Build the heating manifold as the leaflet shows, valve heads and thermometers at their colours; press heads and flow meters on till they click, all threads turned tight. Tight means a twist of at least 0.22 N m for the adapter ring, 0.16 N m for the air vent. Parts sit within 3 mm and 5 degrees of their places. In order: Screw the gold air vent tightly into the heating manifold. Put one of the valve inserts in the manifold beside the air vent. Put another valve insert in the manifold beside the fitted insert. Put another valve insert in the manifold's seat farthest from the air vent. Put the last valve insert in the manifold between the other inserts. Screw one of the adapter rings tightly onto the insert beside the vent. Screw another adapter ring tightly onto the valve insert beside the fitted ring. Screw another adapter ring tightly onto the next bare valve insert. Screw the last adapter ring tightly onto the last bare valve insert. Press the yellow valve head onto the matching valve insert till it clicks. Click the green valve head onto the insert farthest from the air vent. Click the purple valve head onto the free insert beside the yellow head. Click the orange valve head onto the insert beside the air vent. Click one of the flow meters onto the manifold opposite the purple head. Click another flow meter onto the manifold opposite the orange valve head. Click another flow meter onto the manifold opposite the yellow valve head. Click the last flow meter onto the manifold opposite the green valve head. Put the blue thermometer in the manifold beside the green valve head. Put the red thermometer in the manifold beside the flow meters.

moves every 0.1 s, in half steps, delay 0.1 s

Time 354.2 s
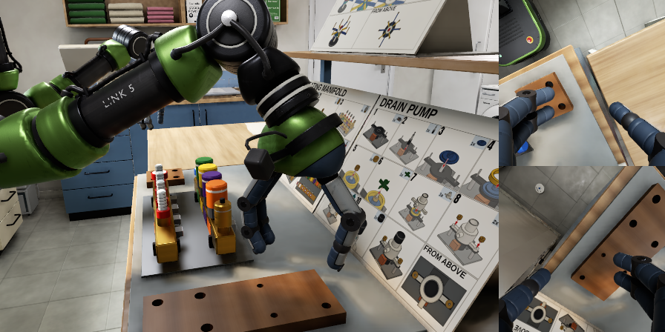C517 R514554347499600501414499552069t500456645i512542647m488543646e419529360 L427554540500600500527500596060t500539645i512462647m488462647e364535471

R520498455
R508498479
hold
hold
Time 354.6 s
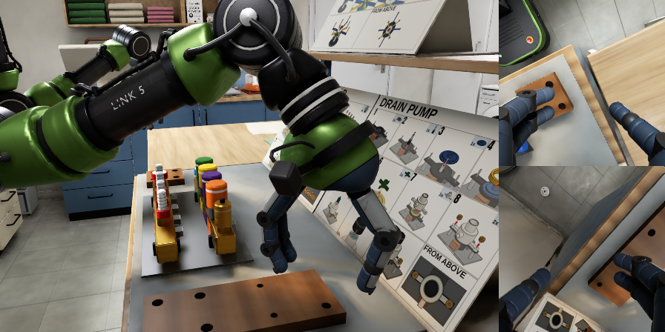C517 R517554341500600500415500552069t500456645i512542647m488543646e422528358 L427554540500600500527500596060t500539645i512462647m488462647e363535471

R498498500500502500500
hold
hold
hold
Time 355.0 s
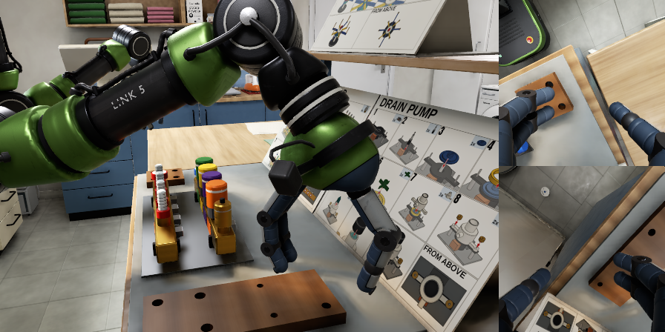C517 R517554341500600500415500553069t500456645i512542647m488543646e422528358 L427554540500600500527500596060t500539645i512462647m488462647e363535471

hold
hold
hold
hold
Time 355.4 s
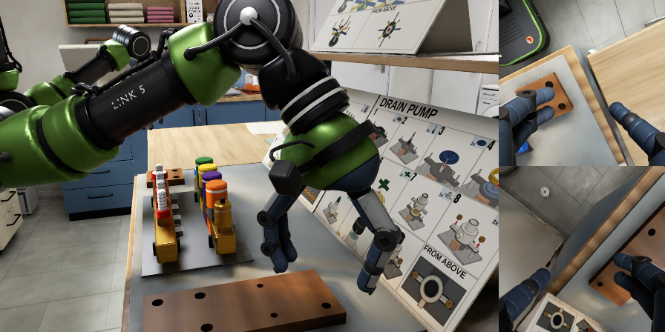C517 R517554341500600500415500553069t500456645i512542647m488543646e422528358 L427554540500600500527500596060t500539645i512462647m488462647e363535471

hold
hold
hold
hold
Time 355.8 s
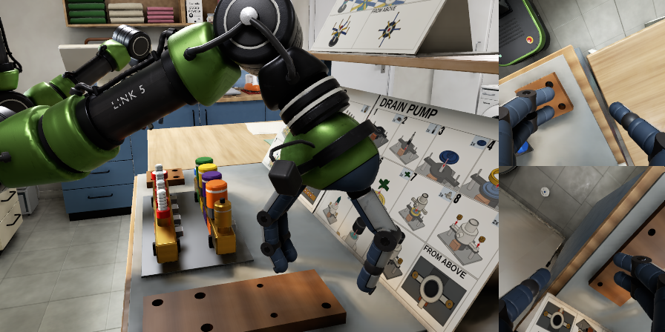C517 R517554341500600500415500553069t500456645i512542647m488543646e422528358 L427554540500600500527500596060t500539645i512462647m488462647e363535471

done
